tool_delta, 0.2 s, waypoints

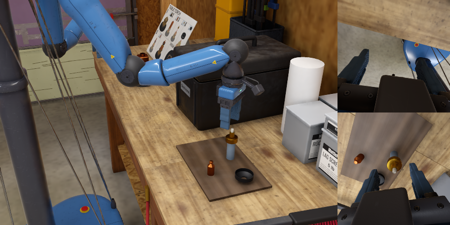R 184 581 1046, -1 100 0, 55 0 84, 61. L -359 607 1797, 1 100 2, 37 1 -93, 94. Base. Camera 728, -1 47 88, 100 1 0

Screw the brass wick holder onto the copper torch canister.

R491499500500499499497 L499499500 B500500500
